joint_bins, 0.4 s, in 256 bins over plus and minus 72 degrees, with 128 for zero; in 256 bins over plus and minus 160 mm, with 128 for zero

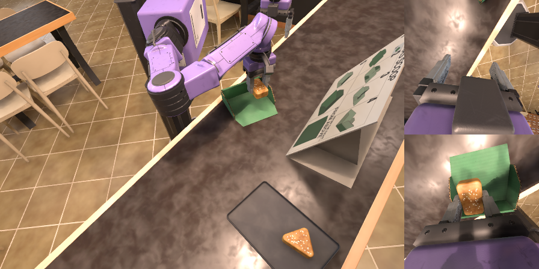R joints 113 73 74 131 -45 -110 -28, 383 -250 84, 0 -1 -100, -86 -51 1, 48. L joints 155 -8 43 93 9 -76 -36, 424 -41 171, 0 0 -100, -96 27 0, 94. Torso joints 714. Base. Camera 390 -897 647, -23 58 -78, 97 19 -15

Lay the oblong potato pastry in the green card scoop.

126 128 127 128 124 131 126 119 128 128 128 128 128 128 128 255 128 128 128 128
